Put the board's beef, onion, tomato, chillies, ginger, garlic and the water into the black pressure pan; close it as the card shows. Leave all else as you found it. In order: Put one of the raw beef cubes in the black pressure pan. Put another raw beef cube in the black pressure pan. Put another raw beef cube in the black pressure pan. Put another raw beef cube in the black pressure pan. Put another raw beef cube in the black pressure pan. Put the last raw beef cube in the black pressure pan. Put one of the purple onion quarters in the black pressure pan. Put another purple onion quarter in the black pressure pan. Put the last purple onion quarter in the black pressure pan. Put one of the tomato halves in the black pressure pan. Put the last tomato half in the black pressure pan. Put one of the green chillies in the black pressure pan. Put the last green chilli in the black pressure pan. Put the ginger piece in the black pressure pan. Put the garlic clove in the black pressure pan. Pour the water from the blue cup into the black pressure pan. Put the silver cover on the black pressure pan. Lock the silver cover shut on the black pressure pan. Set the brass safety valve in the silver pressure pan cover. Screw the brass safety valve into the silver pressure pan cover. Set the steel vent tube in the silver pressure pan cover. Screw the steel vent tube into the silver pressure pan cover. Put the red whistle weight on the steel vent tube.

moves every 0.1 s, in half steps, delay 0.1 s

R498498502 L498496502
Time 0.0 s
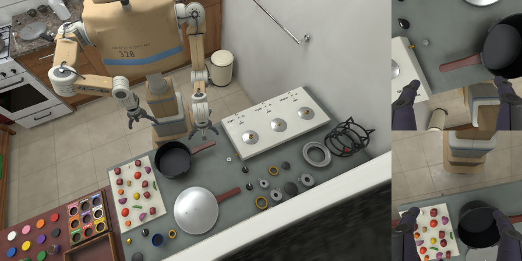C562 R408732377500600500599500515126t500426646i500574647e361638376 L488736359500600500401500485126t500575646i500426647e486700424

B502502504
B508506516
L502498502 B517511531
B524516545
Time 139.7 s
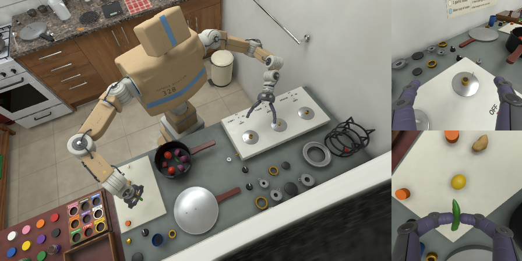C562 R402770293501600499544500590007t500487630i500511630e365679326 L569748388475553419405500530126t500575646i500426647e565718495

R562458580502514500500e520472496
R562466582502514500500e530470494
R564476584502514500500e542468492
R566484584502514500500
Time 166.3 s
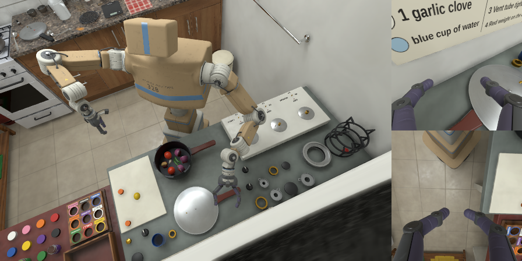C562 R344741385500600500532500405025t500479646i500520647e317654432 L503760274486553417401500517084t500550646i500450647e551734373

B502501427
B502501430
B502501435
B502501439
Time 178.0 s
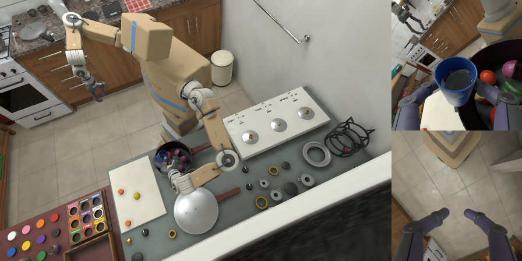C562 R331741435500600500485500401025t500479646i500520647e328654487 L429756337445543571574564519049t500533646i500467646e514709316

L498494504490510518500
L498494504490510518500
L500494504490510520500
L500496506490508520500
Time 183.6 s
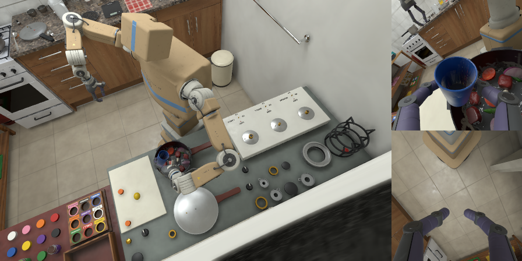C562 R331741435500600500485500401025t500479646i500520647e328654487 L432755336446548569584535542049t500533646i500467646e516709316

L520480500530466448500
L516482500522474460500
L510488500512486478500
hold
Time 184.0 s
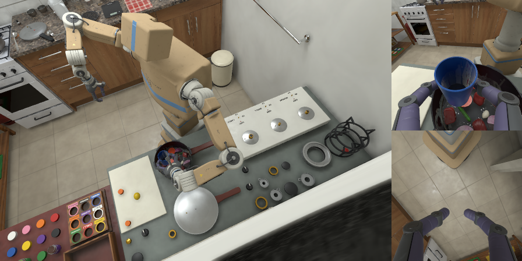C562 R331741435500600500485500401025t500479646i500520647e328654487 L435752335448553567579501561049t500533646i500467646e518706317

hold
L502496504500500500500
hold
L500496494500494500500
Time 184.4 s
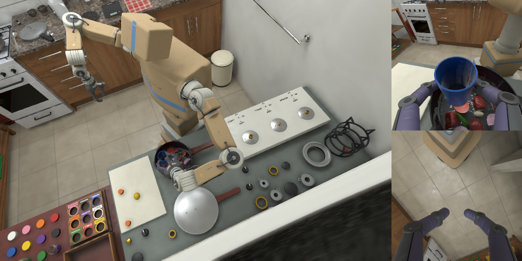C562 R331741435500600500485500401025t500479646i500520647e328654487 L435752336448553567579500561049t500533646i500467646e519706317

L500498480500486500500
L500498462500478500500
L500496446500468502500e530478506
L498496440498464502500
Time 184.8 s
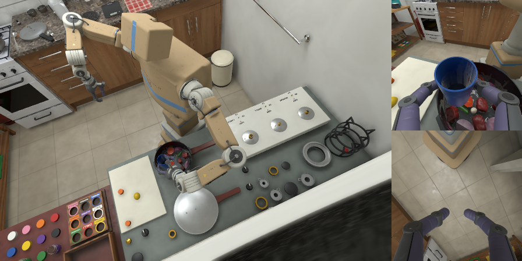C562 R331741435500600500485500401025t500479646i500520647e328654487 L434752327438553558568500573049t500533646i500467646e523703318

L498496438498462500500
L498498436500462500500
L498498438500462502500
L498500438498462502500
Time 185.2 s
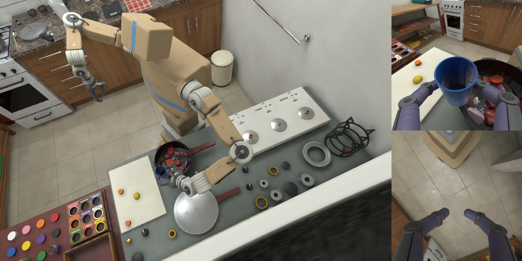C562 R331741435500600500485500401025t500479646i500520647e328654487 L434752312424552539546500589049t500533646i500467646e530699321

L498504438498462502500
L498508438500462502500
L496512438500460500500
L496514440498462500500
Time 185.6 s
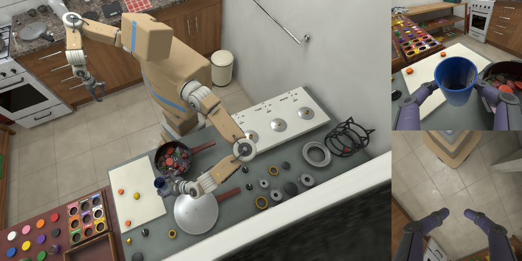C562 R331741435500600500485500401025t500479646i500520647e328654487 L433755298416552516519500598049t500533646i500467646e532697322

L496514440498462500500
L498516438498462500500
L496518438500462502500
L496516440500462502500
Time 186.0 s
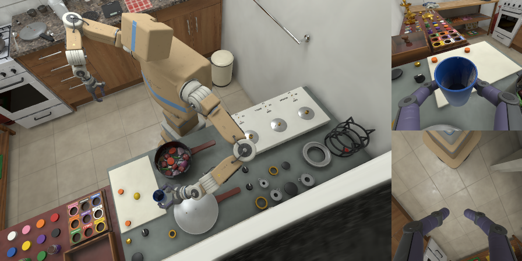C562 R331741435500600500485500401025t500479646i500520647e328654487 L432759283415552493491500600049t500533646i500467646e532702323

L496514440498462500500
L494514440498462500500
L494516438500460500500
L494516440500462500500
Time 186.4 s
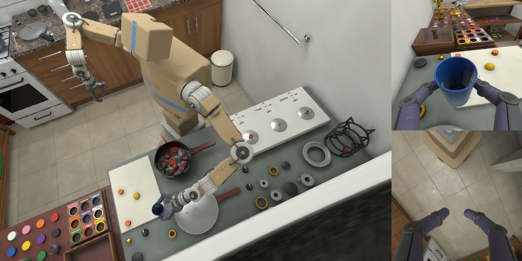C562 R331741435500600500485500401025t500479646i500520647e328654487 L431763268420551469464500593049t500533646i500467646e529710324

L494516442498464500500
L494516440498462500500
L494516438498462500500
L494516438500462500500
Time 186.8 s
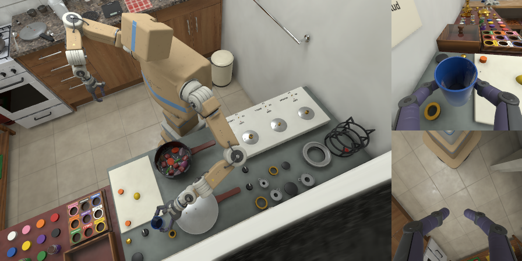C562 R331741435500600500485500401025t500479646i500520647e328654487 L430767254432551448440500580049t500533646i500467646e522719324

L492518440500462500500
L492526448498466500500
L494536458498472500500
L496542476500484500500
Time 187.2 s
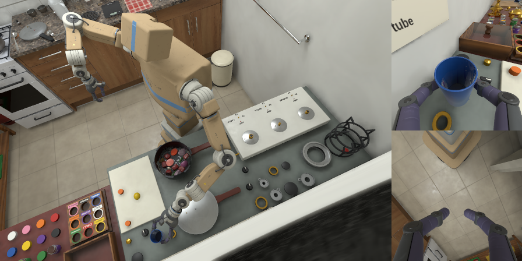C562 R331741435500600500485500401025t500479646i500520647e328654487 L429774241446551433422500562049t500533646i500467646e510728325

L498542494
L500532502e480510502
L500522504
L500510502
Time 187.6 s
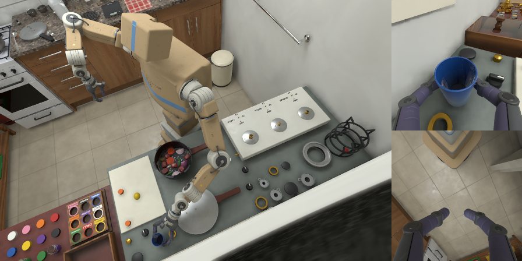C562 R331741435500600500485500401025t500479646i500520647e328654487 L429782240448551432421500561049t500533646i500467646e506730326

hold
hold
hold
hold
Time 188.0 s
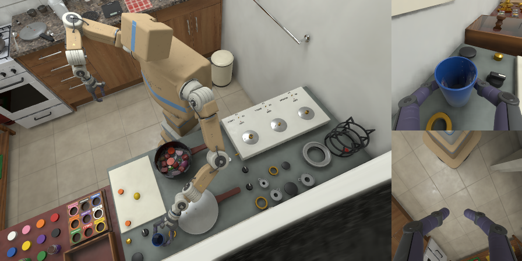C562 R331741435500600500485500401025t500479646i500520647e328654487 L429782240448551432421500561049t500533646i500467646e505731326

Lt500493499i500510498
Lt500499500i500501500
Lt500502500i500498500
Lt500504500i500496500
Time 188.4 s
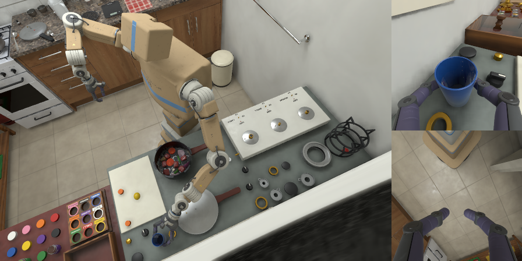C562 R331741435500600500485500401025t500479646i500520647e328654487 L429782240448551432421500561052t500534646i500466647e505731326

Lt500509500i500491500
Lt500513500i500488500
Lt500510500i500491500
Lt500505500
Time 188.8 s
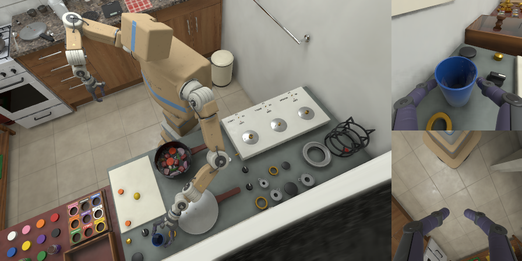C562 R331741435500600500485500401025t500479646i500520647e328654487 L429782240448551432421500561074t500546646i500455647e505731326

hold
hold
L504492506
L508482512
